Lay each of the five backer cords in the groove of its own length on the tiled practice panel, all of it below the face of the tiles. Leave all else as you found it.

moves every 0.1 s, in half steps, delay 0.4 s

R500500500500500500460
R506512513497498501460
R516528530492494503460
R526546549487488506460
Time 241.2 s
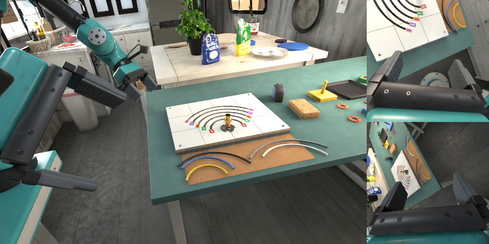C533 R474535296570568524478551417094 L460572411560573467464488407094

R533558564482486508460
R538566573481484510460
R538568573482484508463
R537564570482484508500
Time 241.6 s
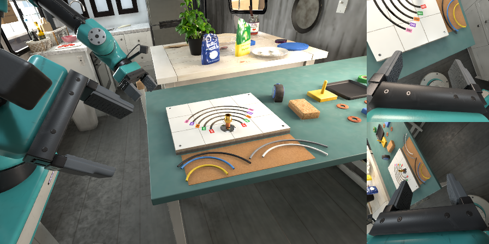C533 R475538299568569523479549415071 L460572411560573467464488407094

R536564572482484508500
R536566572480484507500
R539564571480484507500
R539566571481484510500
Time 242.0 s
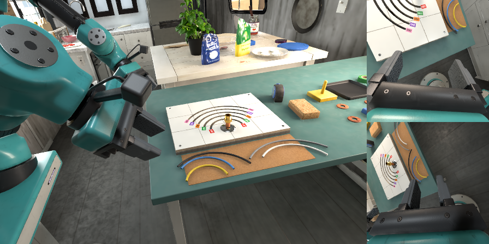C533 R484553316560577520488534407031 L460572410560573467464488407094

R538566573481484510500
R538566573482484508500
R537564570482484508500
R532556560483486506500
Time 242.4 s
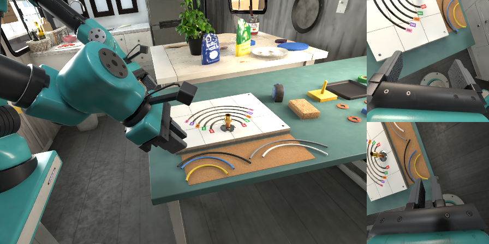C533 R492568332553584515498519402016 L460572410560573467464488407094

R523542546487490506500
R515524527492494503500
R506508513
R501500503
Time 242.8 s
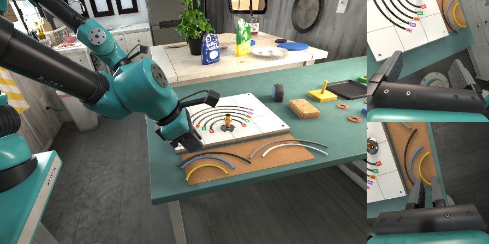C533 R501582348545589509510505401016 L460572411560573467464488407094

hold
hold
R503518503
R506544511
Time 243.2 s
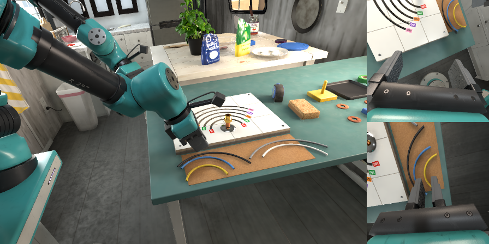C533 R503587353543590506513500401016 L460572411560573467464488407094

R510564519
R514574520500502500500
R513566516
R509548510
R507532505
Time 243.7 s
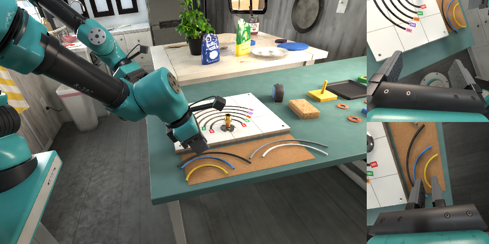C533 R504591354543590506513500401016 L460572411560573467464488407094

R507528503
R506520500
hold
R500500500
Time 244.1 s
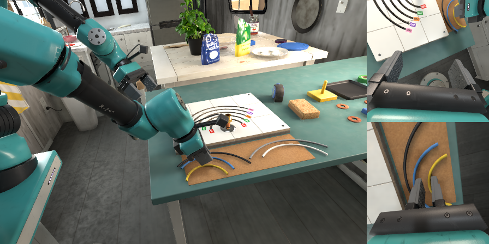C533 R506605357543590505512500401016 L460572410560573467464488407094

R499500502
hold
hold
R500498500500500500497
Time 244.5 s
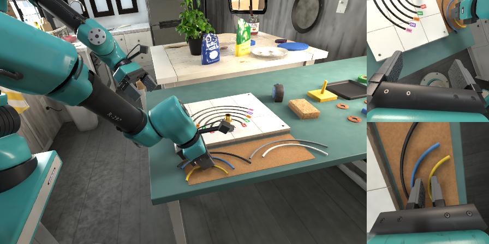C533 R508609358543590505512500401016 L460572411560573467464488407094

R500498500500500500496
hold
R500500500500500500497
hold
R500500500500500500497
hold
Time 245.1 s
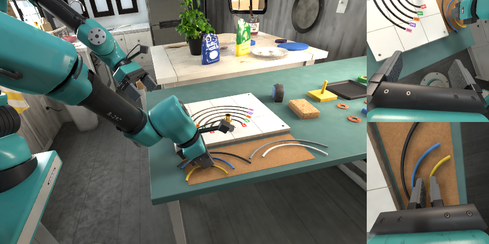C533 R508609358543590505512500401012 L460572411560573467464488407094

hold
hold
R502492501
R502478501500500500509
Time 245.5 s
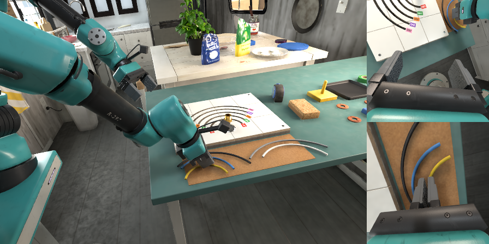C533 R508609358543590505512500401005 L460572410560573467464488407094

R501456503
R502432505
R505414510
R509404516
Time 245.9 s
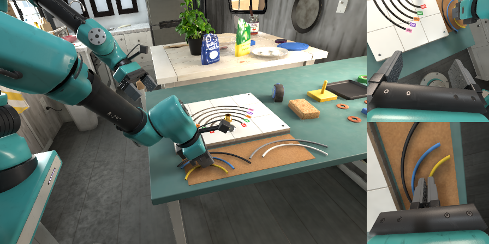C533 R508608358543590505512500401005 L460572410560573467464488407094

R515410527500498500500
R523426546
R533450564498498499500
R541474581498498499500
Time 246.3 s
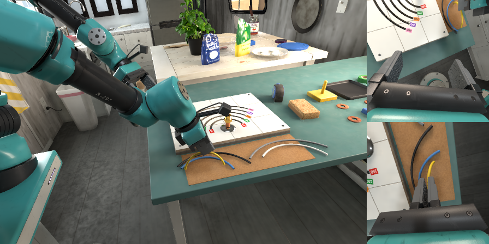C533 R508594359544590506512500401005 L460572411560573467464488407094

R547492589500498500500
R549500594500496500500
R546508591501496498500
R545516588
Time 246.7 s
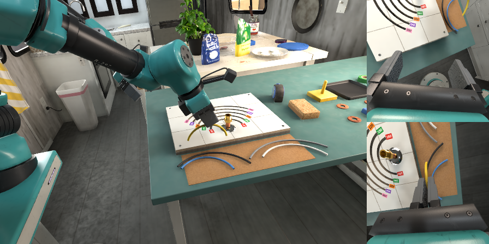C533 R513578369543590506514500401005 L460572411560573467464488407094

R539524575501498498500
R534530563
R526530544
R514524529
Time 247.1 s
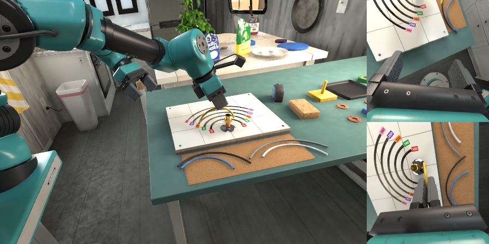C533 R523578389543590507516500401005 L460572411560573467464488407094

R508512514
R502504505500498500500
hold
hold
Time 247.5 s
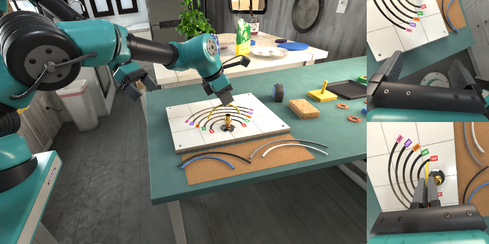C533 R531584403543590508517500401005 L460572411560573467464488407094

hold
R500516500500500500509
R500532500
R500538500
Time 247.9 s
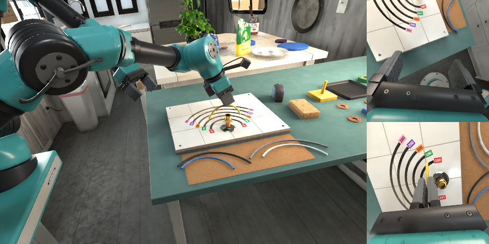C533 R531585405543590508518500402005 L460572411560573467464488407094

R500532504
R499524514
R496516522
R496516522
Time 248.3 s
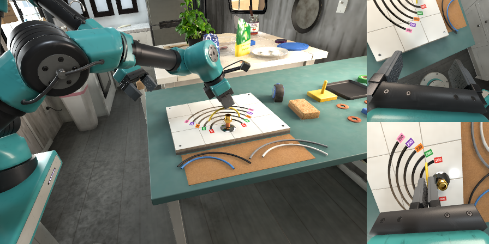C533 R531588405543590508518500402005 L460572411560573467464488407094

R497520518
R499524514
R497528512
R499526508
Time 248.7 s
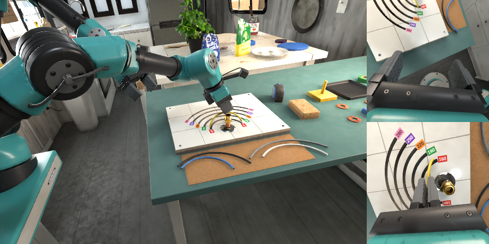C533 R531594407543590508518500402005 L460572411560573467464488407094

R498522506
R498518506
R500516504
R501510503
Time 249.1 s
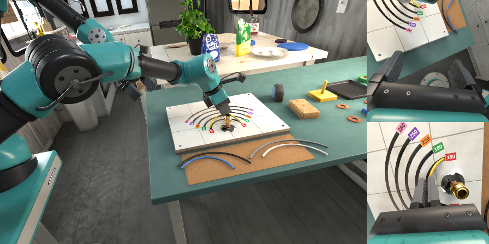C533 R531599410543590508518500402005 L460572410560573467464488407094

R500504500500500500511
hold
hold
hold
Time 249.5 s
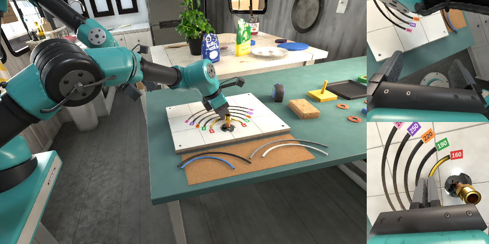C533 R530604412543590508518500402005 L460572411560573467464488407094

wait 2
R492472493500504500500
R483444483500506500500
R474422473500506500500
R469418464500508500500
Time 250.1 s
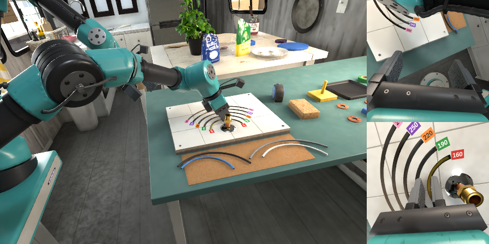C533 R530604412543590508518500402016 L460572410560573467464488407094

R461420446500516500500
R456440427500524500500
R454472415498530499500
R454500409497532501500
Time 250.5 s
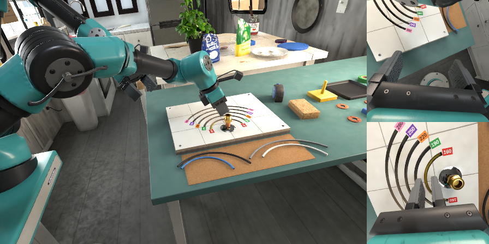C533 R527594408543590507514500401016 L460572411560573467464488407094

R455524412499526502500
R456536416500520500500
R463538436500512500500
R474530457500508500500
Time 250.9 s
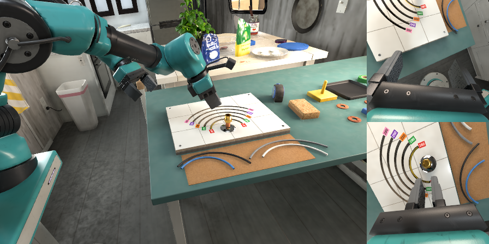C533 R519581396545589501501501400016 L460572410560573467464488407094

R485520477
hold
hold
hold
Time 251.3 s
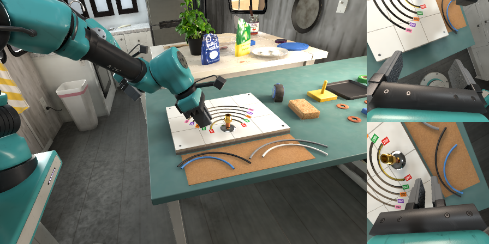C533 R509587376544589492483500402016 L460572410560573467464488407094

hold
R513516488
R525534473
R536548463
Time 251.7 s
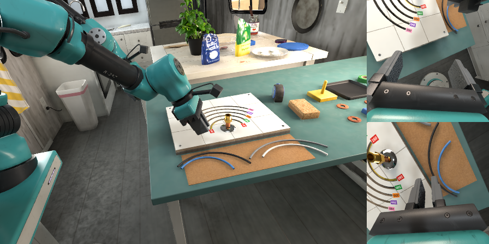C533 R507590374544589491481500402016 L460572410560573467464488407094

R538552459
R529546469
R515534484500500500500
R507530494
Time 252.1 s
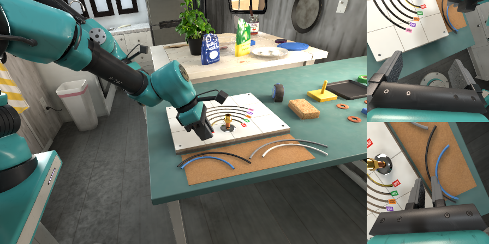C533 R510594370544589491481500402016 L460572411560573467464488407094

R501528496
R496522500500496500500
R488518504500492500500
R480510507500488500500
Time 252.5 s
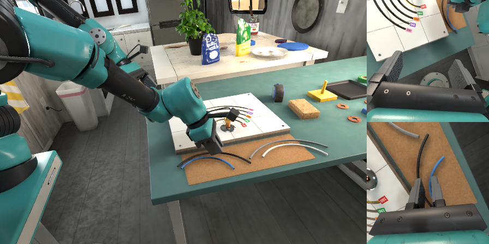C533 R516604364544590491481500402016 L460572411560573467464488407094

R476504506500486500500
R483502504
R493504502
hold
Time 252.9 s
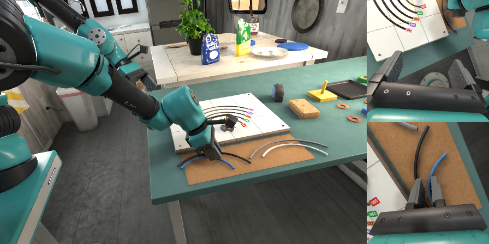C533 R514608365544590493485500401016 L460572410560573467464488407094

hold
hold
R500500500500500500497
hold
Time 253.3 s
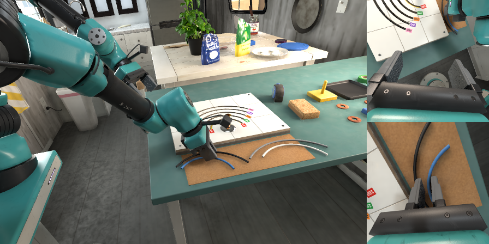C533 R511609365544589495490500401016 L460572411560573467464488407094

R500500500500500500497
hold
R500500500500500500497
hold
hold
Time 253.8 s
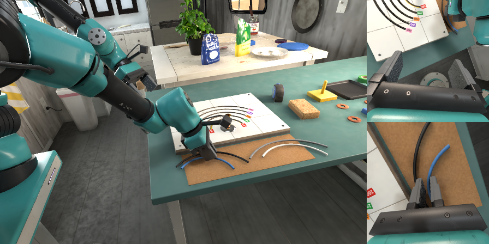C533 R511609365544589495490500401010 L460572410560573467464488407094

hold
R500492500
R502480501500498500500
R503458503
R504434506500498500500
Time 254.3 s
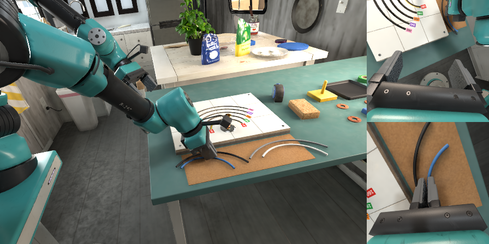C533 R511609365544589495490500401005 L460572410560573467464488407094

R506416513500496500500
R509412521500494500500
R518416537500492500500
R528438556499490502500
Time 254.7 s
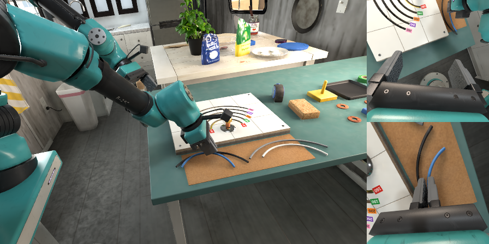C533 R512602366544589496491500400005 L460572411560573467464488407094

R535462574499486502500
R542484585500484500500
R544500590501482498500
R545508593501482498500
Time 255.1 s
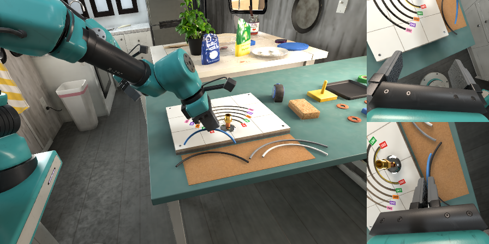C533 R515584372544590498496500400005 L460572411560573467464488407094

R540512584500484500500
R535518574500488500500
R528518554501492498500
R518514537
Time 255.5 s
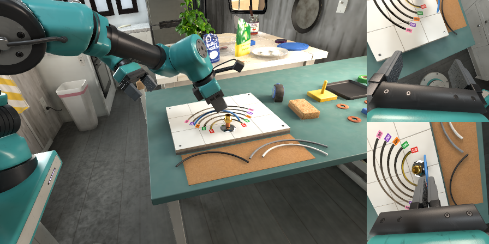C533 R524581391544590504509500400005 L460572411560573467464488407094

R509508516501498498500
R503504508
hold
hold
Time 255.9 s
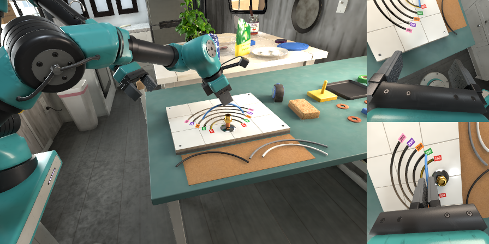C533 R531585405543590508517500401005 L460572411560573467464488407094

hold
R501518498
R501538498
R499538497
R499524502
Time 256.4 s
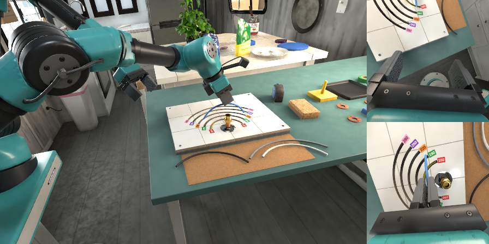C533 R531585407544590508517500402005 L460572411560573467464488407094

R499516508
R496516516
R494516526
R494518532
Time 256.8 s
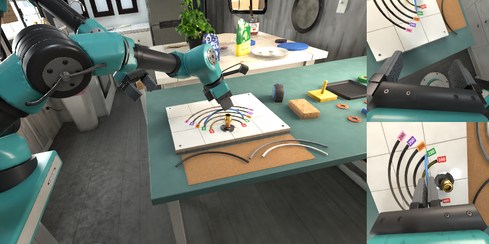C533 R531591407544590508517500402005 L460572411560573467464488407094

R495520535
R495528530
R497528525
R497528518
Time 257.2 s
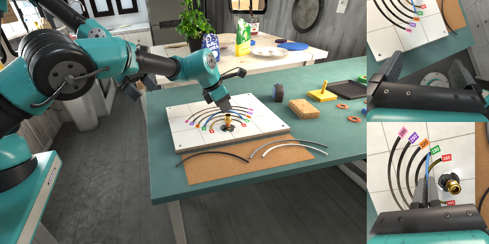C533 R531595410544590508517500402005 L460572410560573467464488407094

R498522510
R499518504
R499510502
R501504503500500500511
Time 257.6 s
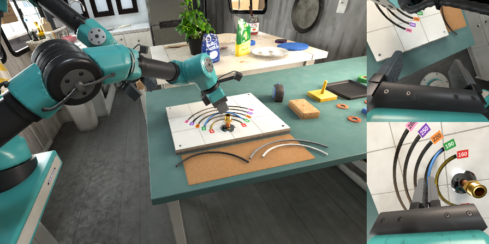C533 R529600416544590508517500402005 L460572410560573467464488407094

hold
hold
hold
hold
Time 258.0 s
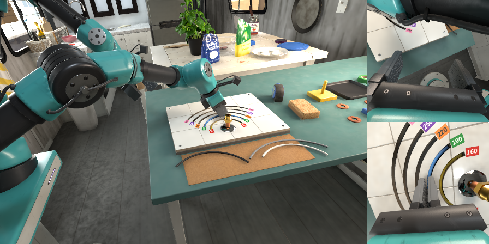C533 R529604418544590508517500402005 L460572411560573467464488407094

hold
R491474490
R482444480499502502500
R475418471499504502500
R469418464499506502500
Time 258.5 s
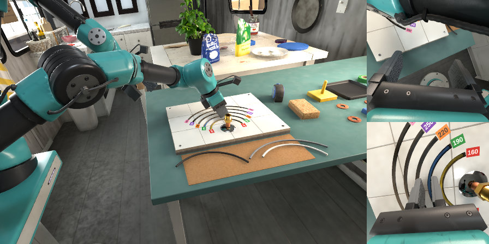C533 R529604418544590508517500402016 L460572411560573467464488407094

R461422446499508502500
R455442429499512504500
R453470413500516506500
R451500406500518506500
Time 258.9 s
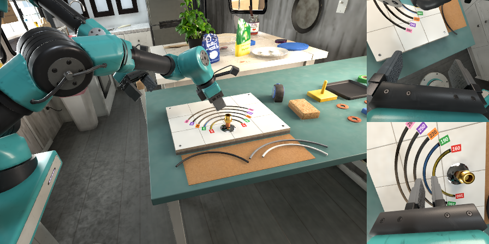C533 R525591413543590507515500401016 L460572410560573467464488407094

R452524408500514506500
R452536415499510504500
R462540433499506504500
R473532455499504502500
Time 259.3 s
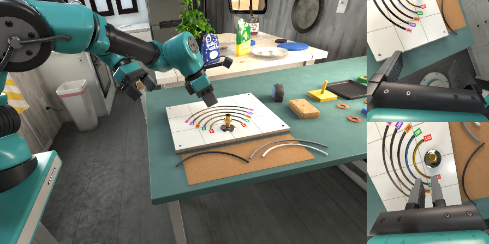C533 R515581397541591503505500400016 L460572410560573467464488407094

R487518478
hold
hold
R500500500
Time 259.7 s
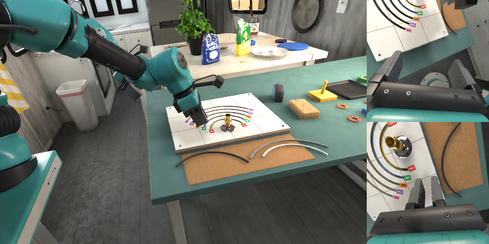C533 R506588381539592500499500400016 L460572411560573467464488407094

R501504498
R511516489
R523530479
R533544470
R535550466
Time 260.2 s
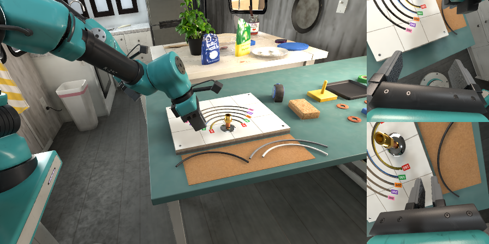C533 R505590379539592499498500400016 L460572410560573467464488407094

R525544473
R517534485
R509530495
R505528498
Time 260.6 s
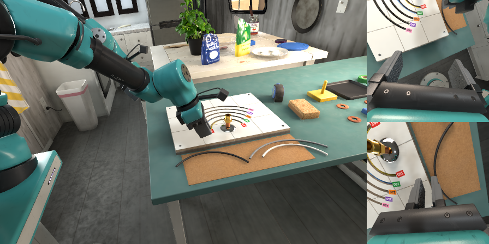C533 R509596375539592499498500400016 L460572410560573467464488407094

R504528500
R503528499
R502516501
hold
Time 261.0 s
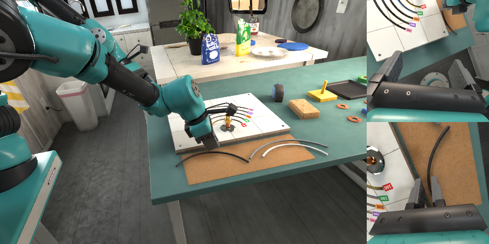C533 R513604371539592499498500400016 L460572411560573467464488407094

R500500500
hold
R500500500500500500497
hold
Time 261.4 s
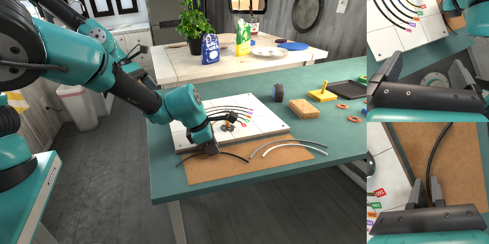C533 R514609371539592499498500400016 L460572410560573467464488407094

hold
R500500500500500500497
hold
R500500500500500500497
hold
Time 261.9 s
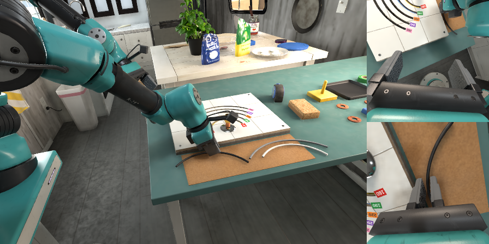C533 R514609371539592499498500400014 L460572411560573467464488407094

R500500500500500500497
hold
hold
R500498500
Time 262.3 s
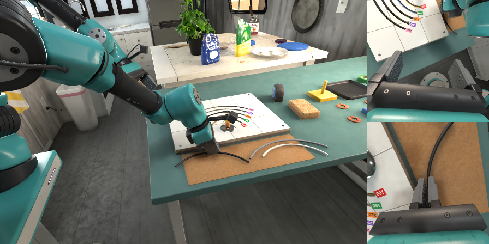C533 R514609371539592499498500400006 L460572411560573467464488407094

R500486500
R502470501500498500509
R501446503
R500426504
